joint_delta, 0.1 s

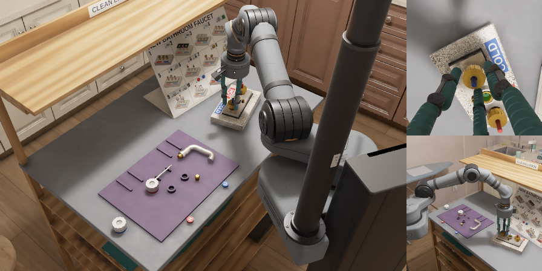R joints -49 57 64 67 -15 57 3, 631 50 82, 0 0 -100, 44 90 0, 43. Torso joints 871. Base. Camera -472 540 1072, 68 -23 -70, -32 -95 0

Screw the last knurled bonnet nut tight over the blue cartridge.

R530464486534508477247500
